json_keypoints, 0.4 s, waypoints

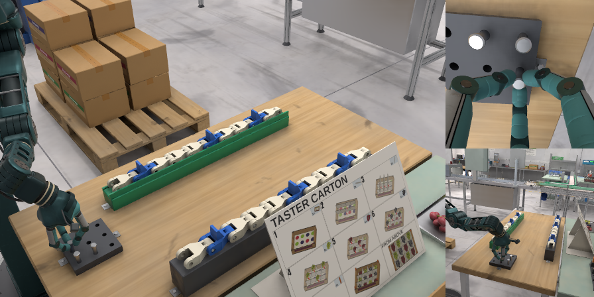R -18 -584 56, 0 0 -100, -90 43 0, 10, tips 0 -14 152, 11 6 152, -11 6 152. Base. Camera -152 -1472 921, 46 66 -59, 80 -60 -4
{"arm": {"points": [-18.1, -583.8, 175.9, -4.6, -590.2, 55.9, -31.3, -577.6, 55.9], "thumb": [0.0, -14.1, 152.2], "index": [10.9, 6.3, 152.3], "middle": [-10.8, 6.3, 152.1]}, "base": [0.0, 0.0, 0.000]}

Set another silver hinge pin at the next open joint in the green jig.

{"arm": {"points": [-17.7, -583.4, 196.8, -8.4, -587.8, 76.8, -26.5, -579.3, 76.8], "thumb": [0.0, -2.4, 146.4], "index": [-5.4, -3.3, 142.1], "middle": [4.1, -2.7, 143.1]}}
